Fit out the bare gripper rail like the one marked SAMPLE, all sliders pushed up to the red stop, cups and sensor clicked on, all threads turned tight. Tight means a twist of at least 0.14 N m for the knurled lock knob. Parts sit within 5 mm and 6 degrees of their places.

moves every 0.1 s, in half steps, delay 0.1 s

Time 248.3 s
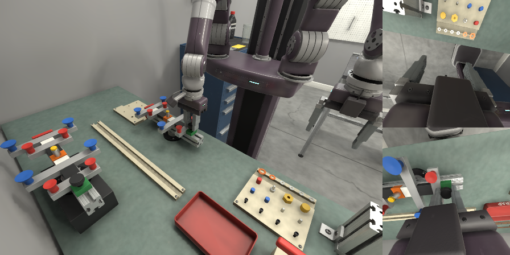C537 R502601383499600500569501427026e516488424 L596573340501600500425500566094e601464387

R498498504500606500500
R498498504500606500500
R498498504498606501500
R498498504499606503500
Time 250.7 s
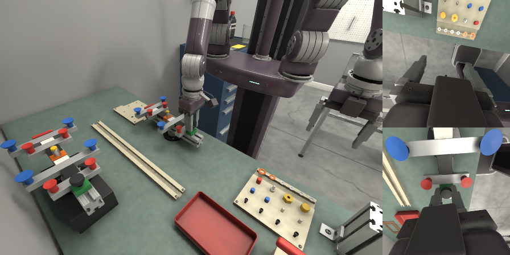C537 R503601382500600500570500572026e516489423 L596573340501600500425500566094e601464387

R499500505501606502500
R499500505501606502500
R499500505500598500500
R499500505500562500500
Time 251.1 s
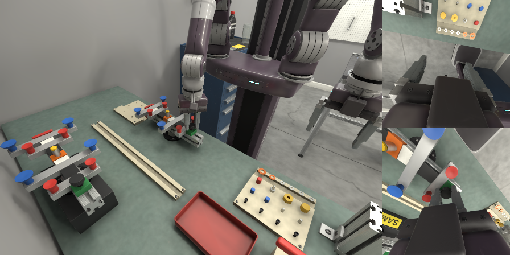C537 R502601383500600500600500503026e516489424 L596573340501600500425500566094e601464387

R499500505501524502500
hold
hold
R499500505500498500512
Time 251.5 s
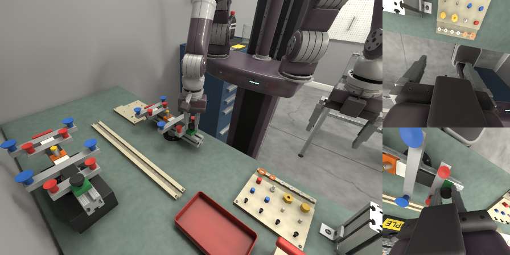C537 R502601383499600500600501492026e516489423 L596573340501600500425500566094e601464387

hold
hold
hold
R501498502500492500500
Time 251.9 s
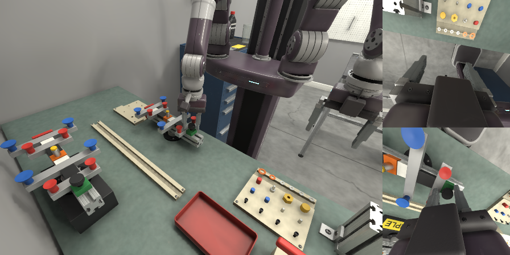C537 R502601383499600500600501493038e516489424 L596573340501600500425500566094e601464387

R501498502500454500500
R499498503500414500500
R499498503500392500500
R499498503500390500500
